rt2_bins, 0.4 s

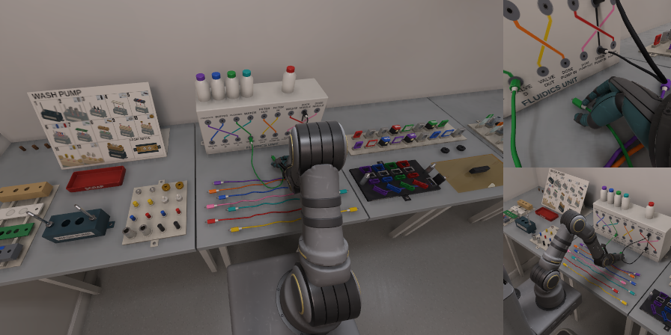R 549 -50 22, 61 53 -59, 61 -79 -7, 11, tips 13 23 104, 13 56 106, 5 37 62. Base. Head -10 51. Camera 15 145 675, 62 -11 -78, -17 -98 0

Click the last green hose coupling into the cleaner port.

0 129 128 131 128 128 118 221 128 128 128 128 128 128 128 128 128 128 128 128 128 128
